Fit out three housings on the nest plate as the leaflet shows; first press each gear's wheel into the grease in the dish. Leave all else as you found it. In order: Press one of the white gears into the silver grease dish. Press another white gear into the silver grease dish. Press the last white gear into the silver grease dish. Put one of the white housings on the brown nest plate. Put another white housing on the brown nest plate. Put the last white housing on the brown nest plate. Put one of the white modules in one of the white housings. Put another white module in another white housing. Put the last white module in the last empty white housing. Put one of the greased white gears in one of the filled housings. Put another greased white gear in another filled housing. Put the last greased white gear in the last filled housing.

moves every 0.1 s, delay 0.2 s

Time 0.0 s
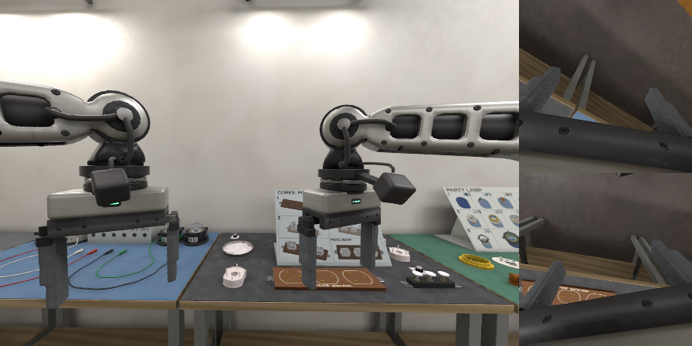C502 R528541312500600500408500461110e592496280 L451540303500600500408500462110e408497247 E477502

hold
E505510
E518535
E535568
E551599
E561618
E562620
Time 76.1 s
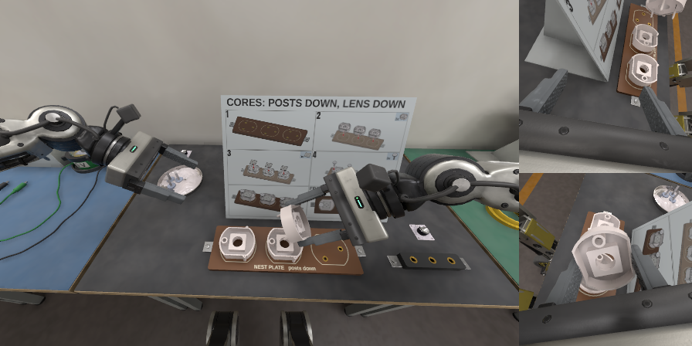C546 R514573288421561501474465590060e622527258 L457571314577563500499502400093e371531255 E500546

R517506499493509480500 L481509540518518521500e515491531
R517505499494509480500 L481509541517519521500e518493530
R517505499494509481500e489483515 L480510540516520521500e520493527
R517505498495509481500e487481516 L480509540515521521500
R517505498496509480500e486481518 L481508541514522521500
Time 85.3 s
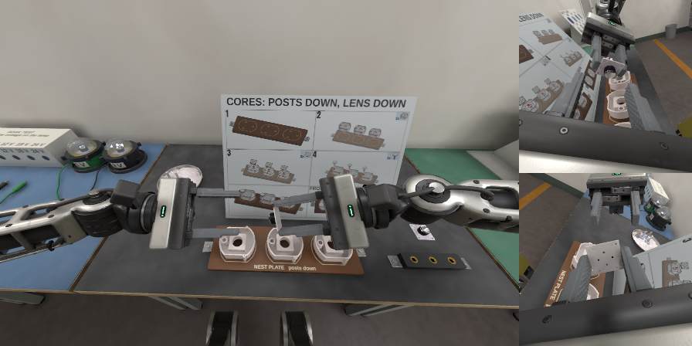C546 R506569288407535505483443581039e621529259 L488565289600507504500546411053e372546252 E500546

R520509499489507476500e497481502 L502500501496500499500
R524510499488510473500e494480506 L503500501495500498500
R527511499488512471500e491478511 L503501500496501498500
R528510499489514470500e486479517 L503501500496501499500
R528509499491515469500 L503501500495501499500
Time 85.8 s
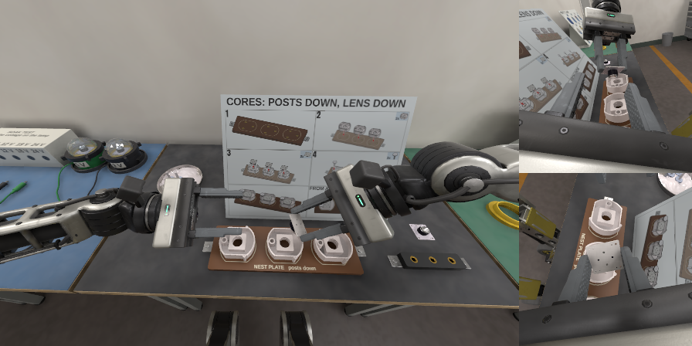C546 R517573287431572503475472592039e620516260 L490565289600505503501539408053e373548253 E500546

R528508498493515469500 L502500501495501498500
R527509498494515471500 L502500501495501498500
R523511498496514475500 L503500500495501498500
R518513498498511482500e475484519 L503500500496500499500
R510513499499506490500 L502501500497500499500
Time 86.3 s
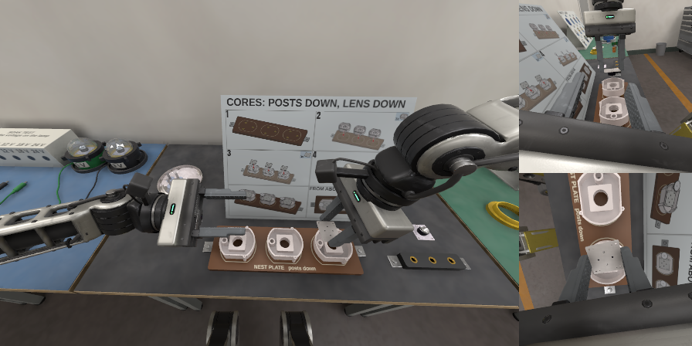C546 R532579287481598502493497600039e610503271 L491565289600502500500531405053e374550255 E500546

R504510499499502496500 L501500500
R501506499
L500500500
hold
hold
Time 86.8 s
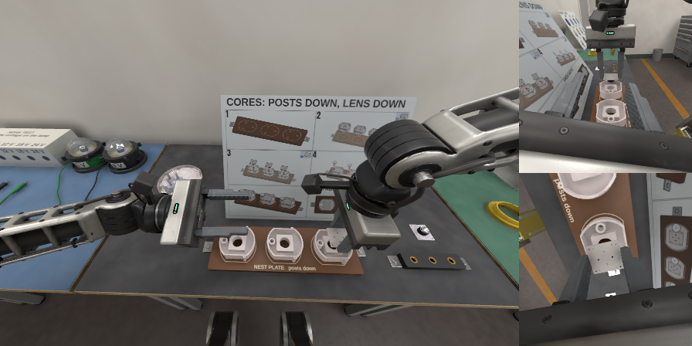C546 R537585286500600500504500600039e602499278 L492565289600500500500526403053e375551256 E500546

R499505500
R499510501e500510506
R500512501e501514506
R500511500e501513505
R500509500e500509504
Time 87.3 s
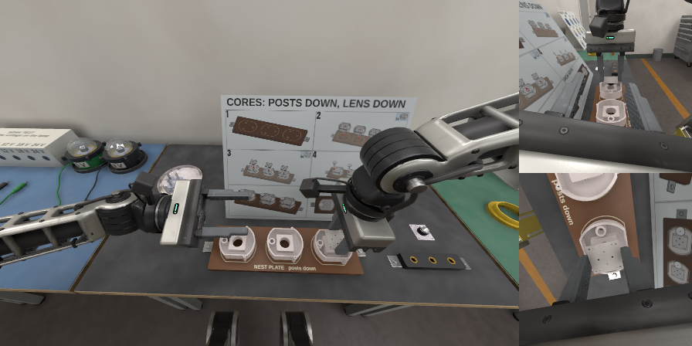C546 R537587286500600500504500600039e602501279 L492565289600500500500526404053e375551256 E500546

R500507500
hold
R500501500
hold
hold
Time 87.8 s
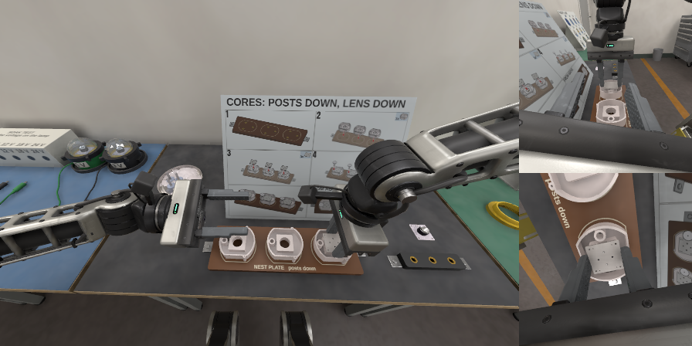C546 R537591286500600500504500600039e602505281 L492565289600500500500526404053e375551256 E500546

R500500500500499500513
hold
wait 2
R500497500 L500500500499500500500
R500492500
R504484500 L500500500498500500500
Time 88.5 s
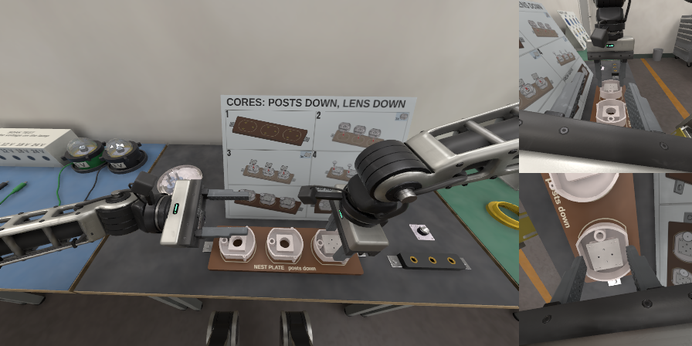C546 R537591286500600500503500600052e602505281 L492565289600500500500526404053e375551256 E500546

R511477502 L500500500496500500500
R524478505 L500500500495500500500
R540487507500501499500e539520457 L500500500495500500500
R552495509e542535448 L500500500495500500500
R558500510e535539444 L501500500495500500500
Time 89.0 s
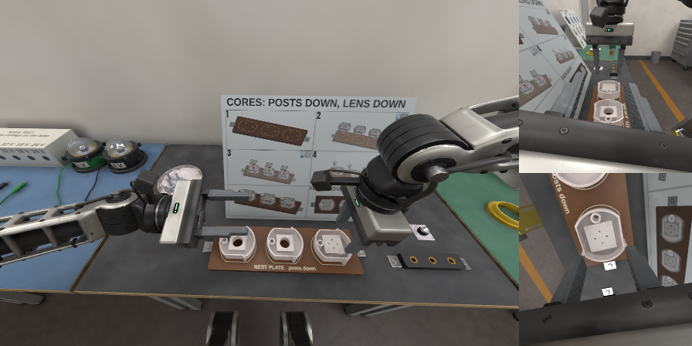C546 R543582287500600500503500600052e610504272 L492565289600500500500521402053e375551256 E500546

R561502510 L500500500495500500500
R562503510 L500500500495500500500
R561504511500501499500 L500500500495500500500
R560504511 L500500500495500500500
R552508509 L500500500495500500500
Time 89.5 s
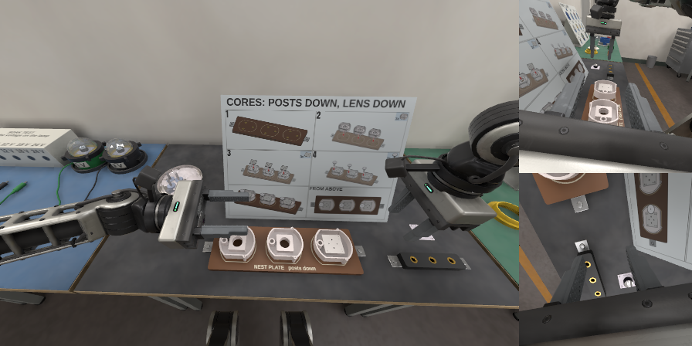C546 R574581292499600500504500600052e626524242 L492565289600500500500511401053e375550256 E500546

R539514507 L500500500495500500500
R524517505 L500500500495500500500
R510516502 L500500500497500500500
R503511501
hold
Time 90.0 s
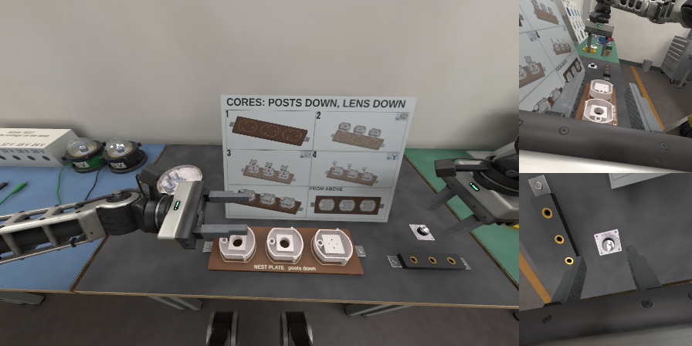C546 R598587296500600500504500600052e627531230 L492565289600500500500501400053e375550257 E500546

hold
hold
R500506501500500500484
R500513501
R500519501
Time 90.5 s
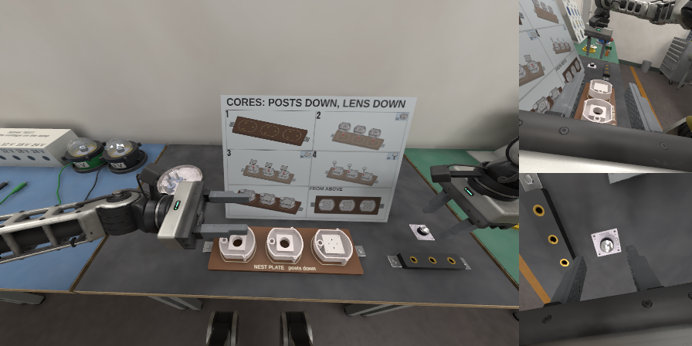C546 R599590297500600500505500600052e627531230 L492565289600500500500501400053e375550257 E500546

R500521501
R500517501
R500510501
R500504500
hold
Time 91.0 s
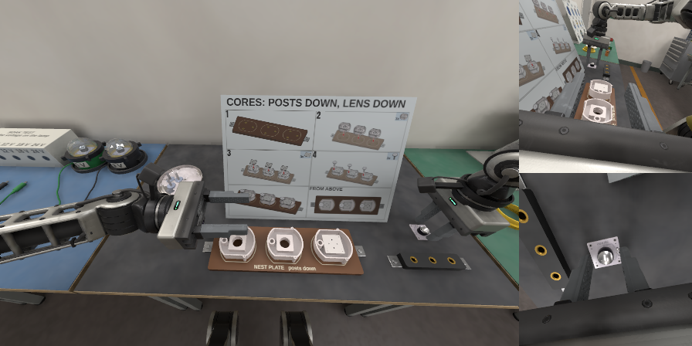C546 R599599297500600500505500600036e627530232 L492565289600500500500501400053e375550257 E500546

hold
R500500500
R500500500500500500464
hold
hold
hold
